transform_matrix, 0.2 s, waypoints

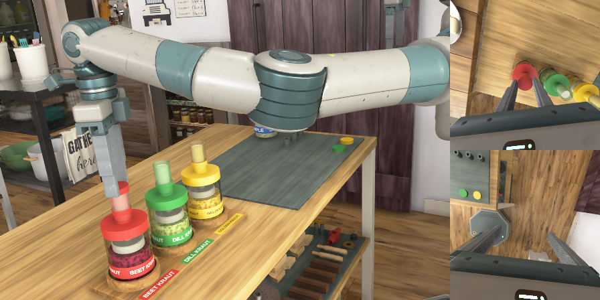R 348 -465 278, 0 0 -100, 0 -100 0, 128. L 571 676 208, 0 0 -100, 43 -90 0, 41. Base. Camera -35 1207 532, 53 -78 -34, -84 -53 -10
right matrix: 1.000 -0.001 -0.002 0.348 -0.001 -1.000 0.001 -0.465 -0.002 -0.001 -1.000 0.278; gripper: 0.128
left matrix: 0.903 0.430 0.003 0.571 0.430 -0.903 0.002 0.676 0.004 -0.001 -1.000 0.208; gripper: 0.041
base: 0.000 0.000 0.000

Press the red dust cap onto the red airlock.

right matrix: 1.000 -0.001 -0.003 0.348 -0.001 -1.000 0.000 -0.464 -0.003 0.000 -1.000 0.278
left matrix: 0.903 0.430 0.002 0.572 0.430 -0.903 0.002 0.676 0.003 -0.001 -1.000 0.208; gripper: 0.055
